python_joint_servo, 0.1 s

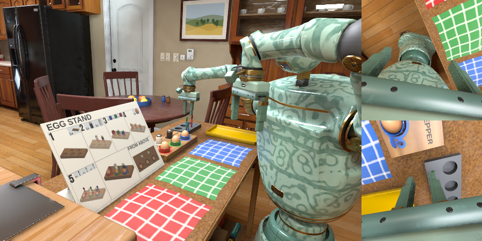R joints 73 125 -66 106 137 -100 -25, 256 -619 926, 0 1 -100, 63 -78 0, 27. L joints 148 17 -92 112 164 -103 125, 348 12 1063, 0 0 -100, 0 -100 0, 110. Torso joints 192. Base. Camera 788 571 1252, -37 -89 -28, -93 37 4
right.servo_j([1.279, 2.182, -1.143, 1.847, 2.398, -1.737, -0.435])
right.gripper.move(0.027)
left.servo_j([2.585, 0.288, -1.599, 1.957, 2.862, -1.792, 2.184])
left.gripper.move(0.110)
torso.move(0.192)
base.move(0.000, 0.000, 0.000)

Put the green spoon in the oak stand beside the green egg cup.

right.servo_j([1.297, 2.155, -1.194, 1.708, 2.382, -1.742, -0.554])
left.servo_j([2.585, 0.287, -1.599, 1.956, 2.863, -1.792, 2.184])
